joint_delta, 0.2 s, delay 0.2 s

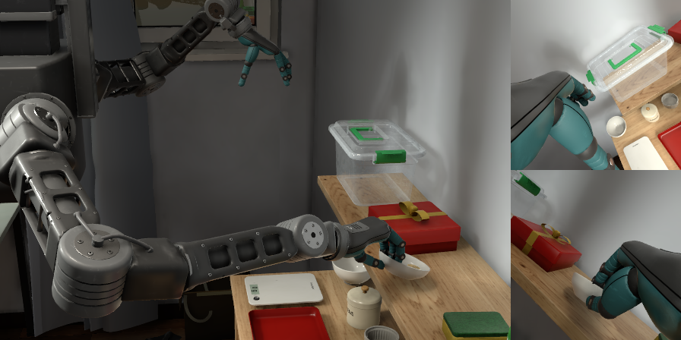R joints 46 64 -58 100 -139 14 -148, 659 -278 453, 53 24 -81, 74 33 58, 0, tips 16 40 123, 21 55 125, 4 52 124, -13 57 121. L joints 63 64 -30 116 68 -98 36, 509 336 664, 0 0 -100, -100 0 0, 96, tips 15 12 123, 21 -106 124, 4 -106 125, -13 -107 122. Torso joints 622. Base. Camera 306 -1367 1027, 10 94 -33, 99 -10 0

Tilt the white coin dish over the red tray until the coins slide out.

R236617705641396380590500t501511496i500492497m500497498r501497499 L501499499499499499499500 B500500500
